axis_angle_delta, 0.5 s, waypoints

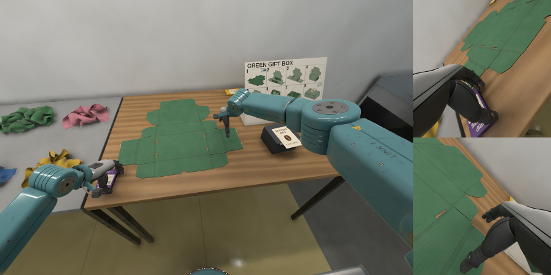R 690 -178 832, -7 0 -100, 100 2 -7, 96, tips 15 -12 123, 21 106 124, 4 106 125. L 493 283 803, 0 -1 -100, -97 25 0, 62, tips 15 -8 124, 21 -86 125, 4 -85 125. Base. Head -8 47. Camera 148 -12 1359, 67 -10 -73, -15 -99 0

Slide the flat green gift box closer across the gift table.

right position: 0.0 0.0 0.0; rotation: -0.16 -0.58 -0.80 0.1; thumb: 0.0 0.0 0.0
left position: -0.1 -1.4 3.0; rotation: 0.09 0.00 1.00 4.5; gripper: 6.3; thumb: 0.0 0.0 0.0; index: 0.0 0.0 0.0; middle: 0.0 -0.1 0.0
base: 0.0 0.0 0.0
